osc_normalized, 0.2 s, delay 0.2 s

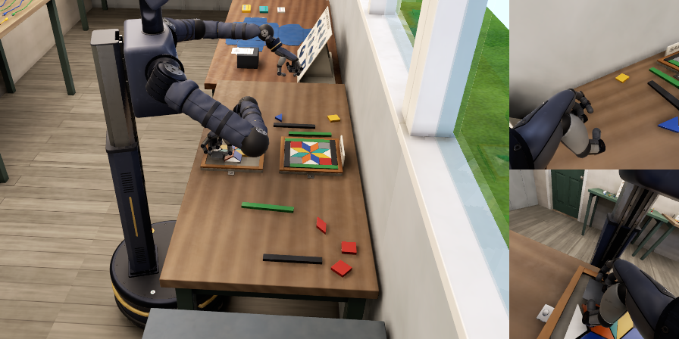R 228 -133 28, -13 -32 -94, -96 27 4, 24, tips 17 20 107, 16 73 108, 6 45 67, -10 42 59, -22 41 53. L 621 301 113, -5 -33 -94, -97 26 -4, 19, tips 17 -23 106, 17 -70 108, 6 -44 74, -10 -40 66, -22 -39 59. Base. Camera 44 -1705 1095, 17 80 -58, 98 -20 0

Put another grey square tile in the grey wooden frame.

[0.001, -0.001, -0.024, 0.000, 0.000, 0.000, 0.57, 0.000, 0.000, 0.000, 0.000, 0.000, 0.000, 0.000, 0.000, 0.000, 0.000, 0.000, 0.000, 0.000, 0.000, 0.000, 0.000, 0.000, 0.000, 0.000, 0.000, 0.000, 0.59, 0.000, 0.000, 0.000, 0.000, 0.000, 0.000, 0.000, 0.000, 0.000, 0.000, 0.000, 0.000, 0.000, 0.000, 0.000, 0.000, 0.000, 0.000]
